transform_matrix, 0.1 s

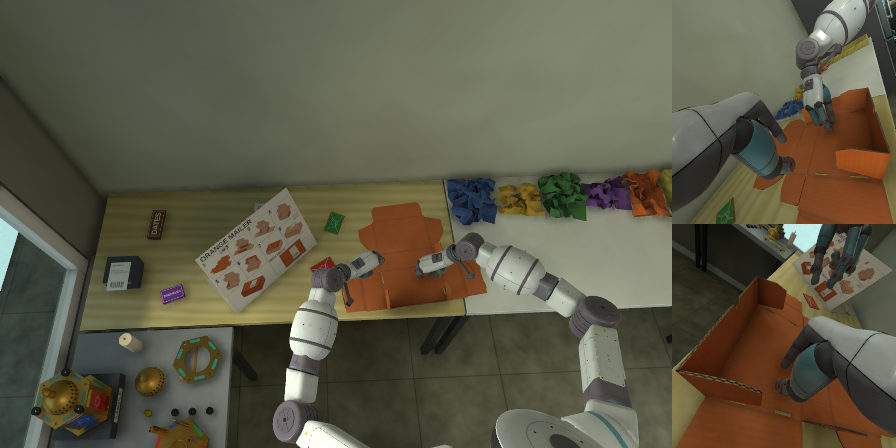R 759 -69 823, 0 2 -100, 22 98 2, 9, tips 20 38 153, 23 80 155, 8 55 93. L 788 140 940, 19 -39 -90, -41 80 -43, 16, tips 22 -33 154, 23 -83 155, 9 -54 92. Base. Camera 130 401 2578, 47 -8 -88, -20 -98 -1
right matrix: -0.976 0.216 -0.002 0.759 0.216 0.976 0.018 -0.069 0.005 0.017 -1.000 0.823; gripper: 0.009; thumb: 0.020 0.038 0.153; index: 0.023 0.080 0.155; middle: 0.008 0.055 0.093
left matrix: -0.893 -0.408 0.193 0.788 -0.451 0.804 -0.387 0.140 0.003 -0.433 -0.902 0.940; gripper: 0.016; thumb: 0.022 -0.033 0.154; index: 0.023 -0.083 0.155; middle: 0.009 -0.054 0.092
base: 0.000 0.000 0.000

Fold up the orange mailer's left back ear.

right matrix: -0.977 0.213 -0.009 0.758 0.213 0.977 0.006 -0.070 0.010 0.004 -1.000 0.809; thumb: 0.020 0.039 0.153; index: 0.022 0.084 0.156
left matrix: -0.950 -0.264 0.170 0.803 -0.313 0.838 -0.447 0.147 -0.025 -0.478 -0.878 0.931; thumb: 0.022 -0.032 0.154; middle: 0.009 -0.054 0.093
